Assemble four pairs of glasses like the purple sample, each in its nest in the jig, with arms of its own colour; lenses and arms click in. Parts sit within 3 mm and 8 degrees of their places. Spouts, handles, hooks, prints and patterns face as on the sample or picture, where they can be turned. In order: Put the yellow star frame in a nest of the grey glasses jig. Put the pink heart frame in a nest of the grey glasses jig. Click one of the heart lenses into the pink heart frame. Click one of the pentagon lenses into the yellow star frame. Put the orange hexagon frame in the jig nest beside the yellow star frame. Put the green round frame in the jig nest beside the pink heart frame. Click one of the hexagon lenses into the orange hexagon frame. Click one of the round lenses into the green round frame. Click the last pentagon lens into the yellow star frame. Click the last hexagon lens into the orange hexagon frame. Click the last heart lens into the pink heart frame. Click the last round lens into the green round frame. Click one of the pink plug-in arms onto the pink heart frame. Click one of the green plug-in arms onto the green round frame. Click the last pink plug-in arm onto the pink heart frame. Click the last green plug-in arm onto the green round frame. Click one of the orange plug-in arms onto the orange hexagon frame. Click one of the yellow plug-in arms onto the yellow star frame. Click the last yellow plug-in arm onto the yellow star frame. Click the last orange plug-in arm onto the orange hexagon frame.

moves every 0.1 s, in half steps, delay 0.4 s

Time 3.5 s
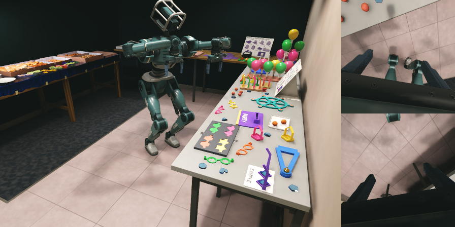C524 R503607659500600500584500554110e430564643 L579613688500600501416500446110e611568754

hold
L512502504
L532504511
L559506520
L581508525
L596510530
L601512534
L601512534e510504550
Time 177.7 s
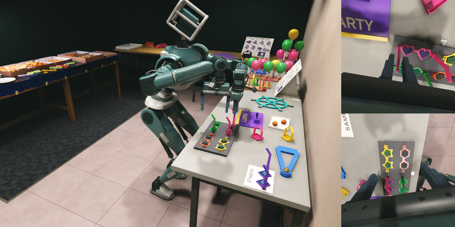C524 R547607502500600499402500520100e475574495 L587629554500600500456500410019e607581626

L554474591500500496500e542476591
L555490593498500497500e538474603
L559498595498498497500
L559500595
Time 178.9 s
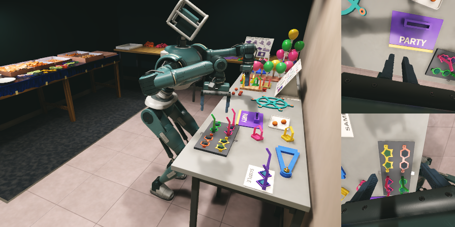C524 R547607502500600499402500520100e475574495 L618610606507600497457500410019e621571684

L557500596500498496500e464508583
L556500595498500497500
L558498594498500497500
L559498595500498496500
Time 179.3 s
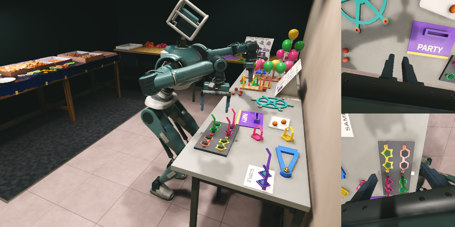C524 R547607502500600499402500520100e475574495 L630610627510599495459500409019e616573704

L556502595500498496500
L556504595500498496500
L558506594500498496500
L558510594500498496500
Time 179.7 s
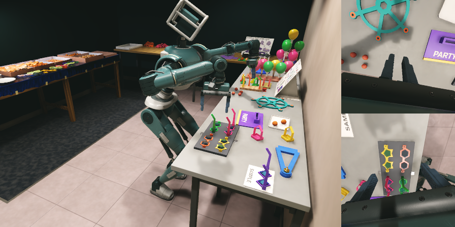C524 R547607502500600499402500520100e475574495 L642610647513599494459500409019e607575720

L556514595497498495500
L555518593
L555522593500500496500
L556526590500500496500
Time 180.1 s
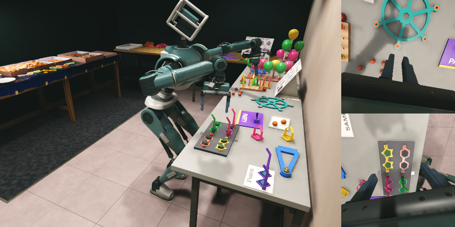C524 R547607502500600499402500520100e475574495 L655611671516598493460500408019e599577729

L554528591499498494500
L554530591
L554530591500498496500
L555530588
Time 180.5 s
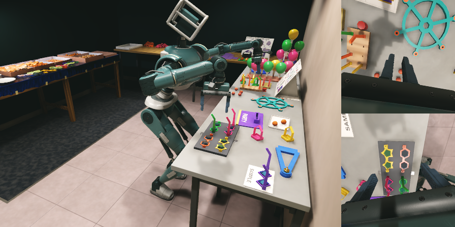C524 R547607502500600499402500520100e475574495 L665615688519598492461500408019e594579733

L551530583e516500488
L545526573e523498484
L536520558e521500480
L526514543e517502482
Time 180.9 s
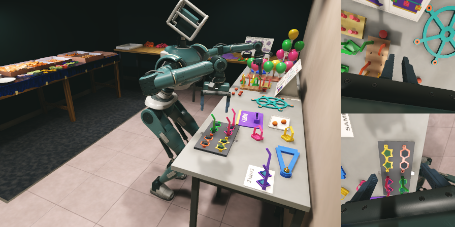C524 R547607502500600499402500520100e475574495 L676622708521597491462500408019e594580733

L515506521
L506502506
hold
hold
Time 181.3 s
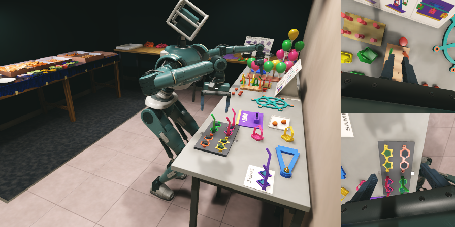C524 R547607502500600499402500520100e475574495 L685627723521597491462500408019e598580729

L500518500499500498500
L500538500
L500552500
L499554498
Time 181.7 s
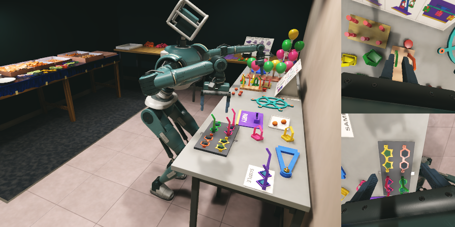C524 R547607502500600499402500520100e475574495 L686627725522597491462500408019e599580729

L499546498
L499534498
L500520500
L500510500
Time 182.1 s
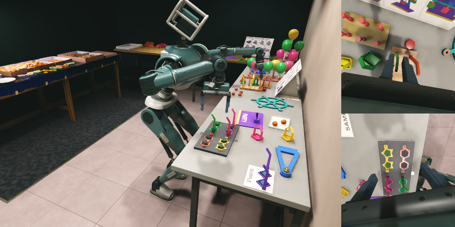C524 R547607502500600499402500520100e475574495 L686637725522597491462500408019e598583729

L500504500
hold
hold
L500500500500500500481
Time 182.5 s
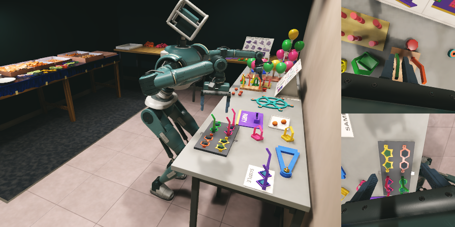C524 R547607502500600499402500520100e475574495 L686642725522597491462500408019e598584729

hold
hold
hold
hold
hold
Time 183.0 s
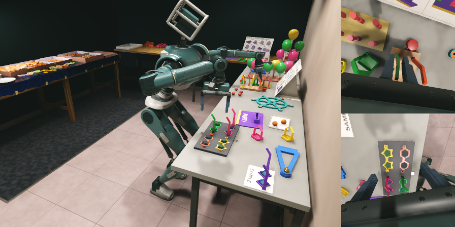C524 R547607502500600499402500520100e475574495 L686642725522597491462500408010e598584729

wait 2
L500478500
L500452500
L499424498
L496408493
L486400481
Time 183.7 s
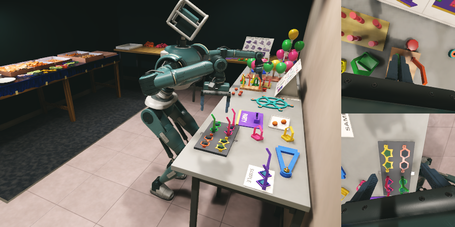C524 R547607502500600499402500520100e475574495 L686642725522597491462500408005e598584729

L475402466
L462416450
L450436434
L442458421500502500500
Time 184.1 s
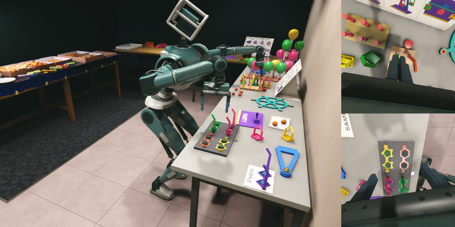C524 R547607502500600499402500520100e475574495 L685622723523597491462500408005e598580730

L439476416
L435490411
L434498409
L434502409499502503500
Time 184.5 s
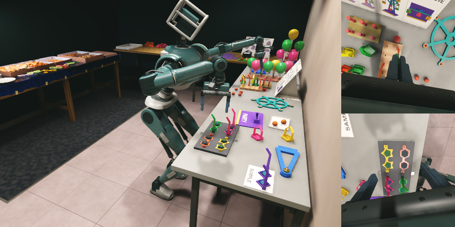C524 R547607502500600499402500520100e475574495 L675608710523597491462501408005e593578734

L434502409e499494498
L433504407e504494495
L434502409498502501500e510494489
L434502409
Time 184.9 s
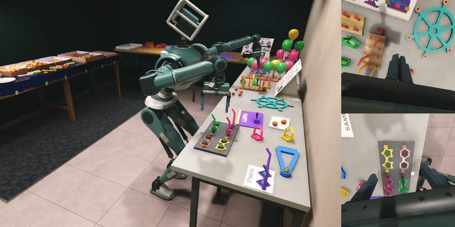C524 R547607502500600499402500520100e475574495 L663606693523597492461501408005e591578736

L435500411498502501500
L434502412
L433502410
L435500411
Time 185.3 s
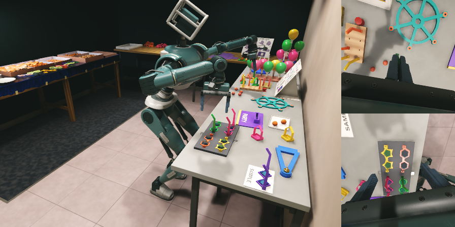C524 R547607502500600499402500520100e475574495 L649606674523597491460501408005e593577734

L435500411
L435500411498502501500e548484437
L435500411e547480428
L435500413e547482419
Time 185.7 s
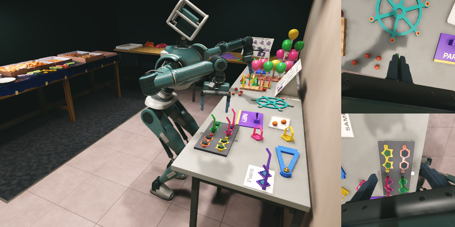C524 R547607502500600499402500520100e475574495 L634606652523597491460501408005e602575726

L434502412500502500500e545482406
L434504412e540478400
L435508411e533484390
L436514412e526490390
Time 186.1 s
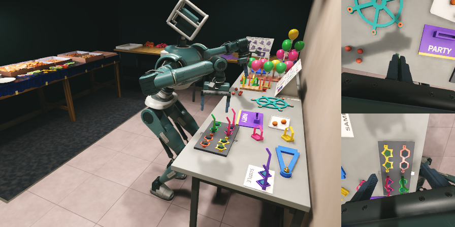C524 R547607502500600499402500520100e475574495 L622606635523597490459500409005e612572711

L436522412e518492388
L436526415498502501500
L437532417
L440538417
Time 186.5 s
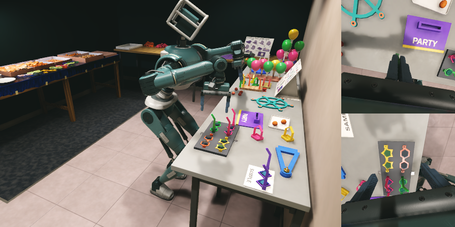C524 R547607502500600499402500520100e475574495 L608607616523597490458501409005e620568688

L441542419
L440544417500502500500
L441544419
L442542421
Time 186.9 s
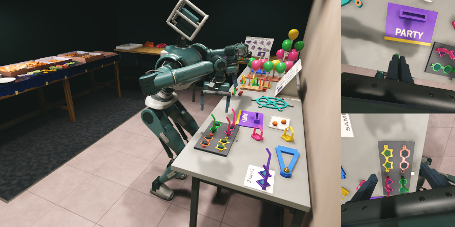C524 R547607502500600499402500520100e475574495 L595614597523597490458500409005e621569664

L442544421e460516412
L449540428
L455534438
L465526451
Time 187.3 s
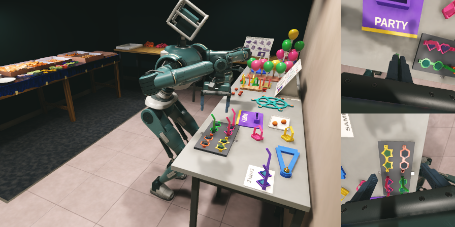C524 R547607502500600499402500520100e475574495 L582623579523597490457501410005e615573641

L473520465
L486510481
hold
hold
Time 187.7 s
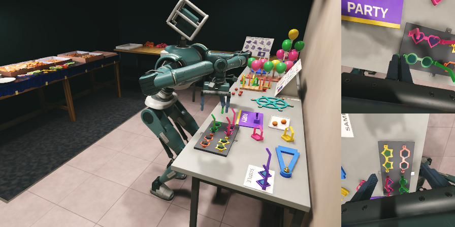C524 R547607502500600499402500520100e475574495 L571632564523597490457501410005e607576627

hold
L500510500499500498500
L501522502
L501526502
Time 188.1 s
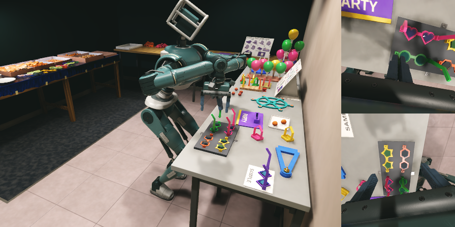C524 R547607502500600499402500520100e475574495 L569633561523597490457500410005e605577624

L501522502
L500516500
L500514500
L500514500
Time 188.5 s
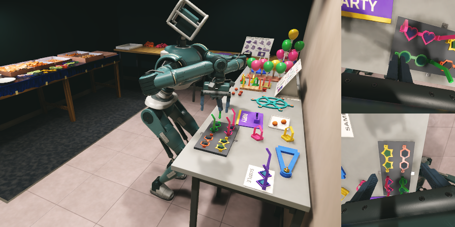C524 R547607502500600499402500520100e475574495 L569636561523597489457500410005e605579624

L500516500
L502516499
L502518499
L502518499
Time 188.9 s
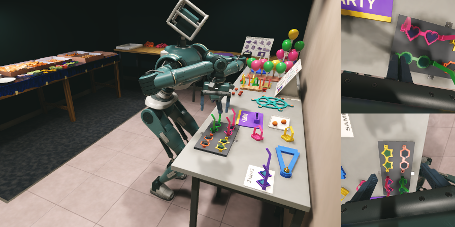C524 R547607502500600499402500520100e475574495 L569640562523597489457500410005e605581624

hold
hold
hold
L500510500
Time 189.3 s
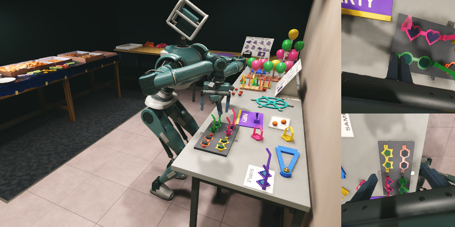C524 R547607502500600499402500520100e475574495 L569641561523597489457500410005e605581624

L500502500
L500500500
L500498500500500500514
hold
L500500500
hold
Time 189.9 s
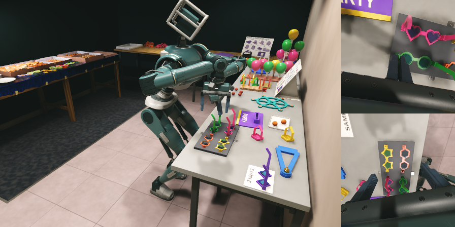C524 R547607502500600499402500520100e475574495 L569641561523597489457500410005e605581624

L500496500
L500478500e503482501
L500454500e501468502
L503426505
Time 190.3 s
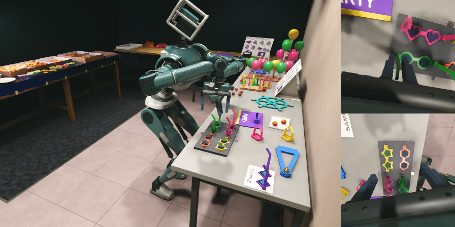C524 R547607502500600499402500520100e475574495 L569641561523597489457500410019e605581624

L507408512
L517404527501500502500
L526412545502500503500
L539432567503500505500e535452568
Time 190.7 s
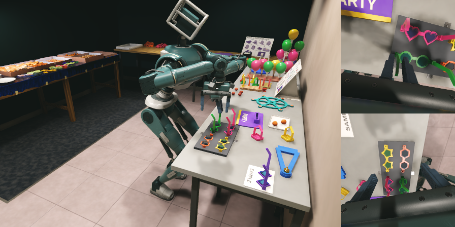C524 R547607502500600499402500520100e475573495 L569634562523597489457500410019e606575625

L549452583503500505500e541452590
L551474591504498507500e541474597
L554488596505498509500
L555498597505498509500
